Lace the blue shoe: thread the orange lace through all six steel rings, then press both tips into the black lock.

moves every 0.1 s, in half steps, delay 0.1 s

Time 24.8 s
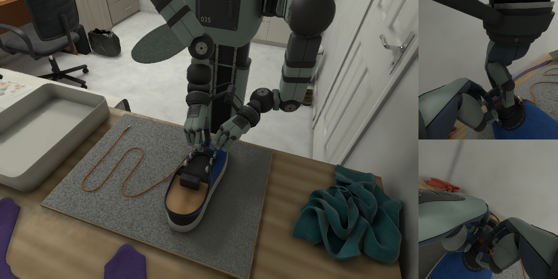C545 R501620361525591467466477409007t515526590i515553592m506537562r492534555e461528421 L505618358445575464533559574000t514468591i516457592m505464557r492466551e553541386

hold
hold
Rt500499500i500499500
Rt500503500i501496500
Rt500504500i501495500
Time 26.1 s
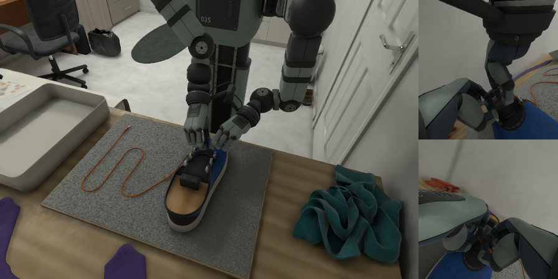C545 R501619361525591467466477409000t514530591i516544592m506537562r492534555e461528421 L505618358445575464533559574000t515468591i516457592m505463557r492465550e553541386

Rt500503498i500497498
Rt500503499i500497499m500500497r500500497
Rm500500497
hold
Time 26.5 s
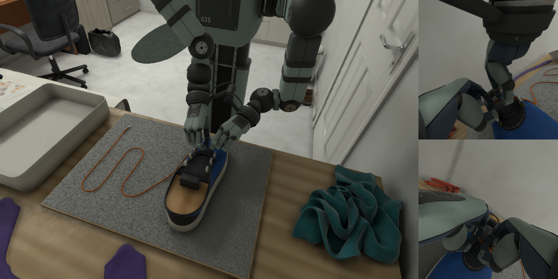C545 R501619361525591467466477409000t515530590i516544591m506537560r492534554e460528421 L505618358445575464533559574000t515468591i516457592m505463557r492465550e553541386

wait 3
Lt500498499i500503498
Lt500499500i500501500
Lt500501500i500499500
hold
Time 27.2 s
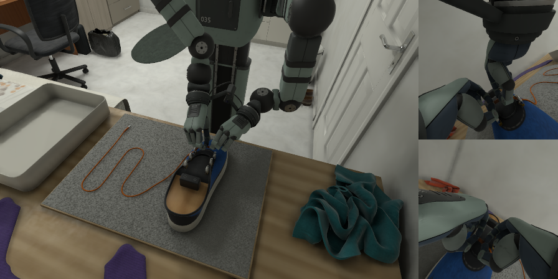C545 R501619361525591467466477409000t515530591i516544592m506537557r492534552e460528421 L505618358445575464533559574000t515468591i516457592m505463557r492465550e553541386

Lt500502500i500498500
Lt500502500
Lt500504500i499495500m500500501r500500501
Lt500506500i499492500m500501503r500501503
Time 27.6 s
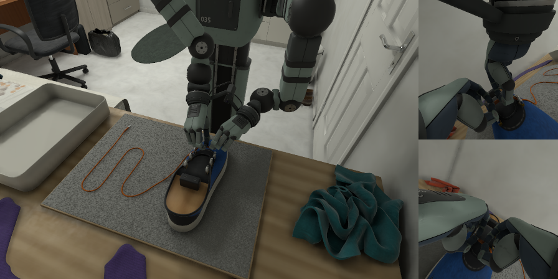C545 R501619361525591467466477409000t514530591i516544592m506537557r492534552e461528421 L505618358444575464533559574000t515470591i516455592m505463557r492465550e553541386

Li499492499m500501504r500501504
Lt500503499m500500504r500501504
Lt500500499m500500502
Lm500500502r500500502
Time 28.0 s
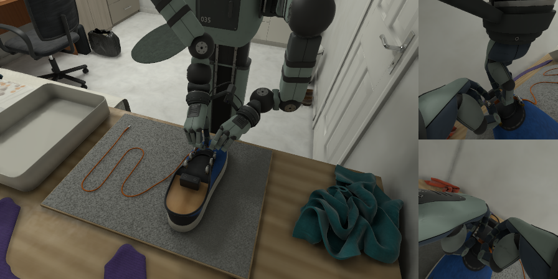C545 R501619361525591467466477409000t514530591i516544592m506537557r492534552e461528421 L505618358445575464533559574007t514475591i515447592m505464560r492466554e553541386

hold
hold
L501498502502500501500
L510498501505502505500e523502498
R499500504 L519496499505506512500e547508494
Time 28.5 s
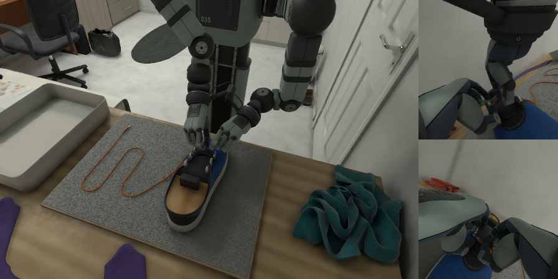C545 R501619361525591467466477409000t514530591i516544592m506537557r492534552e461528421 L505618358444575465532558574007t514474590i515446591m505464562r492466555e553540386

R497504503501498504500 L526498496508510519500e562518493
R493508504502498509500 L526500496509512523500e561526495
R491510504499498512500e503514495 L517510498510514523500e558536499
R491514504496498514500e502522492 L508518500511512521500e549544500
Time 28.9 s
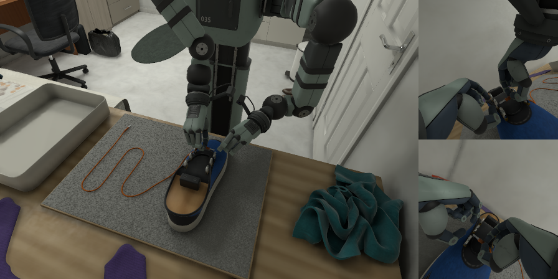C545 R500621361522592468468476408000t514530591i516544592m506537557r492534552e461528421 L510618357431568474529558576007t514474590i515446591m505464562r492466555e565544385

R493516502495500511500e506528491 L501518502508510519500e535544501
R499516504492500508500e506530491 L499516504505508514500e522536502
R501510502494500507500e500524494 L499510504504504507500e518522503
R501502502497500503500e497516495 L499502504501502504500e514512502
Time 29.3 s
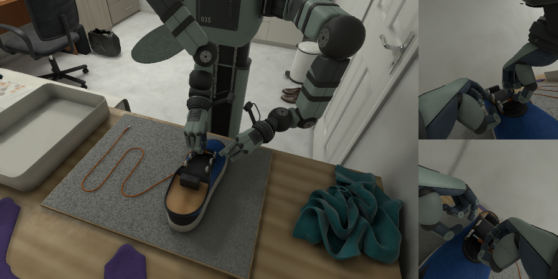C545 R500624361515592464471470409000t514530591i516544592m506537557r492534552e462533419 L510622357422560483528557577007t514474590i515446591m505464562r492466555e573552385

Le508508500
L499498502500500500500
hold
hold
